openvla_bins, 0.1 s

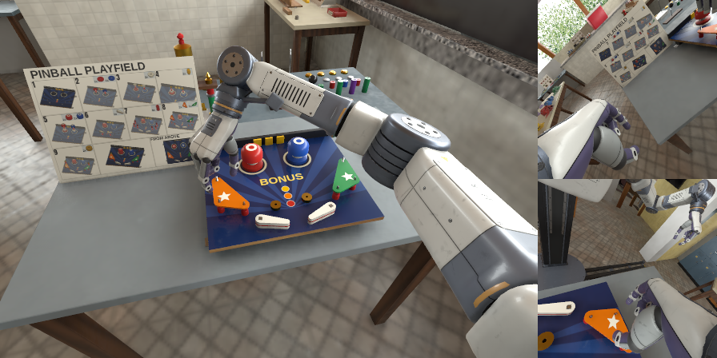R -102 0 568, 4 74 67, -66 52 -54, 33, tips 15 14 124, 15 80 125, 6 43 74, -10 41 66, -21 40 59. L -505 133 326, 0 72 70, 12 69 -71, 18, tips 15 -24 124, 15 -70 125, 6 -44 74, -10 -40 66, -21 -39 59. Base. Head -13 44. Camera 1330, 0 -72 -70

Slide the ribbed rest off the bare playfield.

128 128 128 128 128 128 87 128 128 128 128 128 128 128 128 128 128 128 128 128 128 128 128 128 128 128 128 128 48 128 128 128 128 128 128 128 128 128 128 128 128 128 128 128 128 127 128 128 128
